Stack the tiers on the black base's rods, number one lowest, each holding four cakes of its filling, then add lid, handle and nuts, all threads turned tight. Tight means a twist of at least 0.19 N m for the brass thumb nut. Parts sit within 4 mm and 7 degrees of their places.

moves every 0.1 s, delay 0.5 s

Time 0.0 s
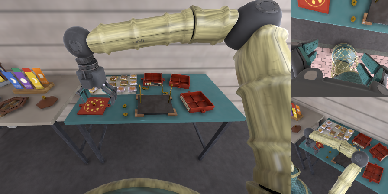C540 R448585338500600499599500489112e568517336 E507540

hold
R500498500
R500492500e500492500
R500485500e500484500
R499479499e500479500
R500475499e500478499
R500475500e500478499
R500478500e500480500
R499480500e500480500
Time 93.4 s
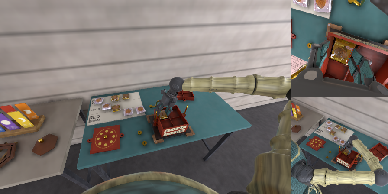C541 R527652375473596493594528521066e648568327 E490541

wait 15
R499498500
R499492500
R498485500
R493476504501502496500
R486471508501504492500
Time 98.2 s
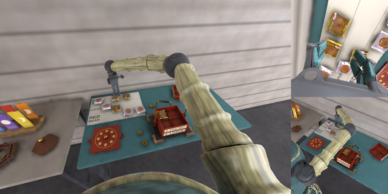C541 R433653431500600499524499403078e534563369 E490541

hold
hold
hold
R501500500
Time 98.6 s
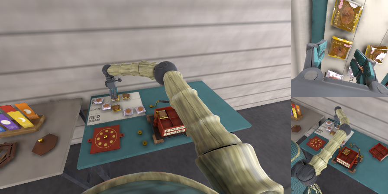C541 R427663435500600499515499401078e522573367 E490541

R502501500
hold
hold
hold
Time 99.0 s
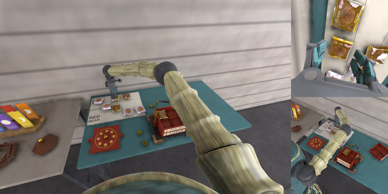C541 R427663435500600500515500401078e522573368 E490541

R499506499500501500500
R498513498
R498517498500501500500
R499516499
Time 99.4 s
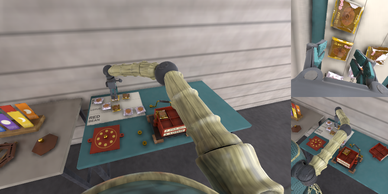C541 R428663435500600500515500401078e523573368 E490541

R500509500
hold
hold
R500500499500500500472
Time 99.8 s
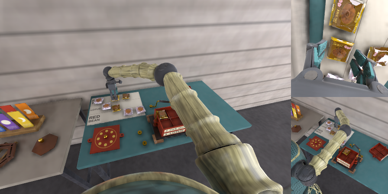C541 R427667434500600500514500401078e522575368 E490541

hold
hold
hold
hold
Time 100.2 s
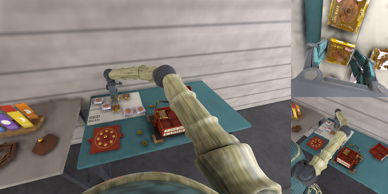C541 R427670434500600500514500401078e522577368 E490541

hold
R500501500500500500496
hold
hold
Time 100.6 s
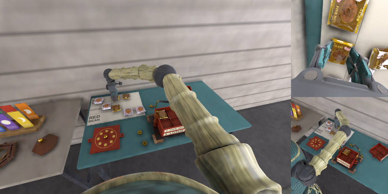C541 R427670434500600500514500401053e522577368 E490541

hold
R500501500500500500496
R500501500500500500509
hold
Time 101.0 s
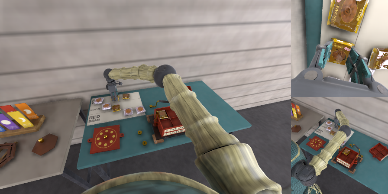C541 R427670434500600500514500401051e522577368 E490541

hold
hold
hold
hold
hold
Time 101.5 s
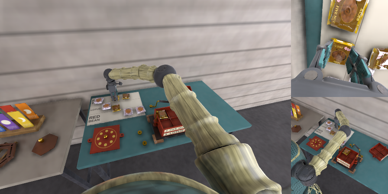C541 R427670434500600500514500401052e522577368 E490541

hold
R500493500
R501485499
R508473496500498500500
R516464492500495500500
R527465488500490500500
R536472483500485500500
R540478481500482500500
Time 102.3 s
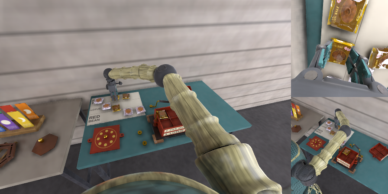C542 R427668434500600500514500401052e522576368 E490541

R542480480499481500500
R543482479499481499500
R543484479499481499500
R543486479499481499500
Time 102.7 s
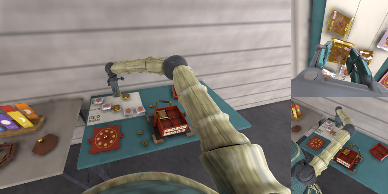C541 R436655430500600500525501403052e533566369 E490541

R544487479499482500500
R544488478499482500500
R544489479499481499500
R544490479499481499500
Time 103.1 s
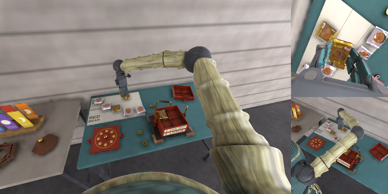C541 R455647422500600501551501414052e556556368 E490541

R544491479499481500500
R545491478499481500500
R546492478499481499500
R545493478499482499500
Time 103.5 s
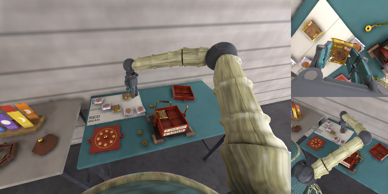C541 R474641412499600501572501431052e577551365 E490541

R544495478499482499500
R545496478499481499500
R546496479500481499500
R545498478500481499500
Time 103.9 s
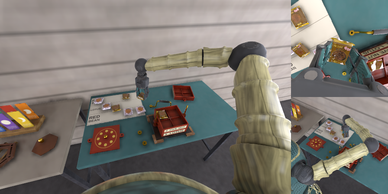C541 R493637403499600501589501454052e598549358 E490541

R545499478499482500500
R545502479499482500500
R544506479499482499500
R541512480499484499500
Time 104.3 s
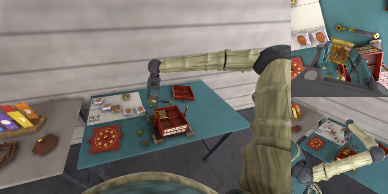C541 R513635394500600500598500481052e618549348 E490541

R534517483500488499500e528519475
R521518489500494499500
R508516496
R501509500
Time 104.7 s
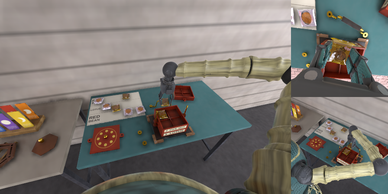C541 R533635385499600500600501509052e637552334 E490541

hold
hold
hold
hold
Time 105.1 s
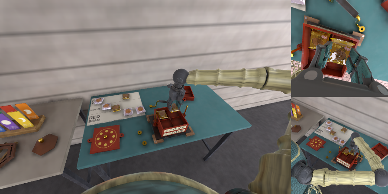C541 R545642379500600500597500523052e649559323 E490541

R498500500
hold
R498499500
R499499500
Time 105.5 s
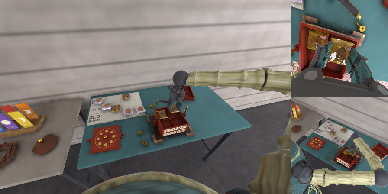C541 R545644379500600500597500523052e649560324 E490541

hold
hold
hold
hold
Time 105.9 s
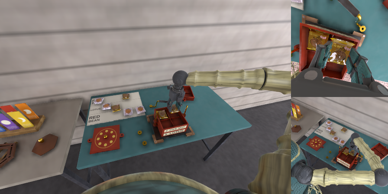C541 R545644379500600500597500523052e649560324 E490541

R500505499
R500511498500499500500
R500517498
R500520499
R500518500
R499514500500500500509
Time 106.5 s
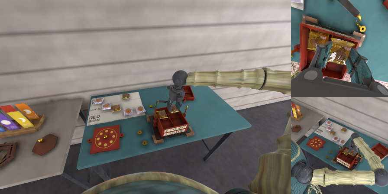C541 R545644379500600500597500523052e649560324 E490541

R499507500
hold
hold
R499499499500500499500
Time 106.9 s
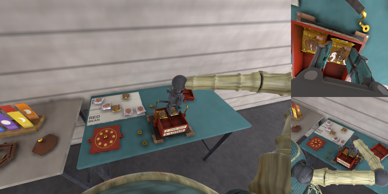C541 R545652378500600500597500524052e649562325 E490541

R499497499502500493500
R498494500503500486505
R497491500504500482500
R498490500504500482500e474483522
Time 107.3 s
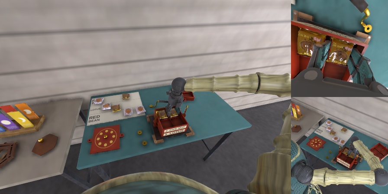C541 R545655379500600500597500523061e648563326 E490541

R503494500503500489500
R508498501
R507500501
hold
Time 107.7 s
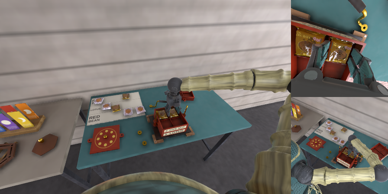C541 R545653379514599503596486523066e644560330 E490541

hold
hold
hold
hold
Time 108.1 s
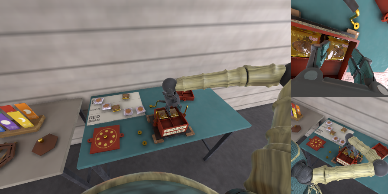C541 R547651379526596507594473523066e638555335 E490541

hold
R500500499
hold
hold
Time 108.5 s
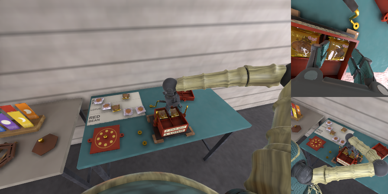C541 R547651379527596506593473523066e638556334 E490541

hold
hold
hold
hold
hold
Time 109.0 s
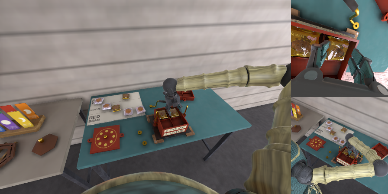C541 R547651379527596506593473523066e638556334 E490541

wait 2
R500492500
R498484501
R487479508499501505500
R473480516498501510500
R462486524497501513500
R456495528497501514500e482506518
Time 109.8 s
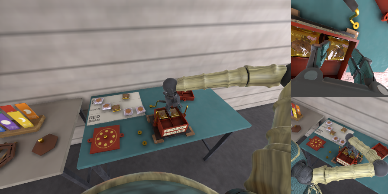C541 R547651379527596506593473523066e638556334 E490541

R453501530497502513500e477509522
R453503530498502510508e470507525
R453504530499502505500
R453504529500502502500
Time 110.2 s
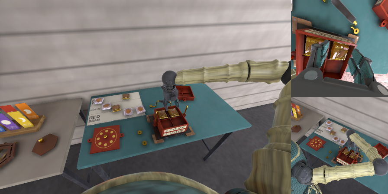C541 R539643384517598504596483522066e637553335 E490541

R453506530501502501500
R454507530501502500504
R454508530501502500500
R453509530501502501500
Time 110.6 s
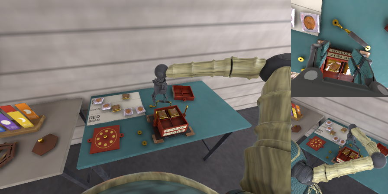C541 R519643397501600499598499520071e626555344 E490541

R454509530501502501500
R455510530501502500500
R455512529501502500500
R454512529501502500500
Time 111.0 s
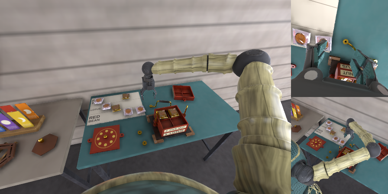C541 R499645410501600499599500517078e606556356 E490541

R454513529502502500500
R455515529502502500500
R458518527501502500500
R464521524
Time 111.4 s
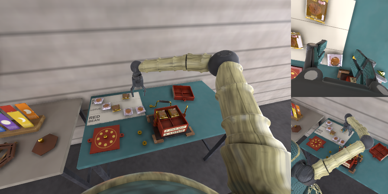C541 R479649423500600499599500514078e584559365 E490541

R477520516
R489516507
R497508502
R500503500
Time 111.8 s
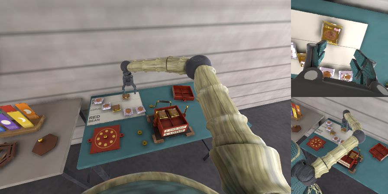C541 R460655435500600499599500510078e560566370 E490541

hold
hold
R499507500500498500500
R498514500500497500500
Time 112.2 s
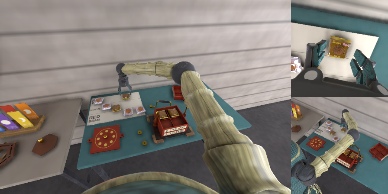C541 R451663441500600499600500510078e545574371 E490541

R498518500500498500500
R499516500
R500509499
R500502500
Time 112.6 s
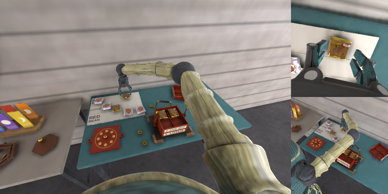C541 R451663441500600500599500510078e545575371 E490541

hold
R500500500500499500472
hold
hold
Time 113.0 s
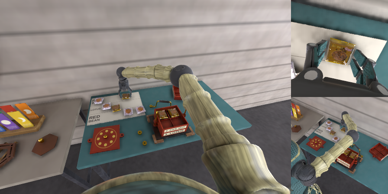C541 R451670441500600500599500513078e543579371 E490541

hold
hold
hold
R500501499500500500497
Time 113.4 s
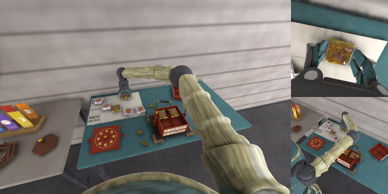C541 R451671441500600500599500514073e543579371 E490541

hold
hold
hold
hold
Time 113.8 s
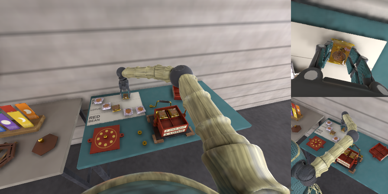C541 R451670441500600500599500514052e543579371 E490541

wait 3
R500494500
R502486499
R512477498
R524472495
R537474492
R545480490500499500500
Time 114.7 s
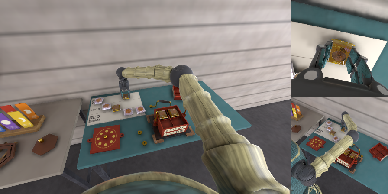C541 R451670441500600500599500514052e543579371 E490541

R549484487
R549485484499499500500
R548486482499499500500
R547487479499499500500
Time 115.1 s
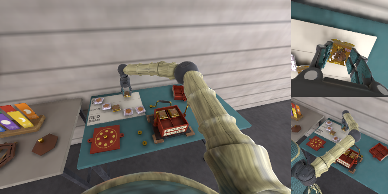C541 R456662440500600500599500514052e551573371 E490541

R546487476499499500500
R545488473499498500500
R542488470
R540489466499499499500
